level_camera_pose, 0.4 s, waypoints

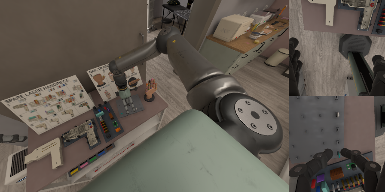R -128 623 399, 7 99 -14, 40 -16 -90, 13, tips 0 -16 145, 23 98 133, 0 14 146, -23 101 130. L -490 356 37, 0 100 0, 82 0 57, 126, tips 0 76 145, 23 -74 147, 0 -74 147, -23 -74 147. Base. Head -35 53. Camera 746, 0 80 60, 100 0 0
R468656350507599486540484410013t500500500i500500500m500500500r500500500 L377589259500600500582500557126t500500500i500500500m500500500r500500500 B500500500 E500500

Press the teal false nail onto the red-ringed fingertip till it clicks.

R454668339505599486536485408013i500505495m500501500r500501499
